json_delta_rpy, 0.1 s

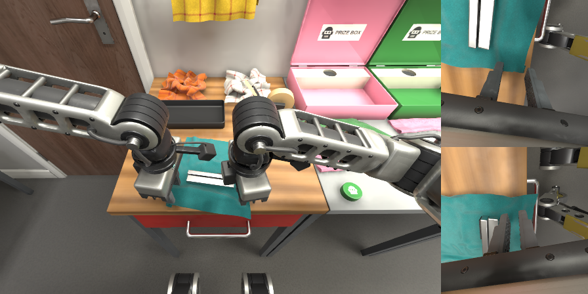R 299 -48 850, 0 0 -100, -98 -18 0, 14. L 306 106 850, 0 0 -100, -99 15 0, 33. Base. Head 0 52. Camera 115 0 1247, 62 0 -79, 0 -100 0

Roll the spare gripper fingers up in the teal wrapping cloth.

{"right": {"position": {"x": 0.1, "y": -0.1, "z": 0.6}, "grip": 0.22}, "left": {"grip": 0.22}}
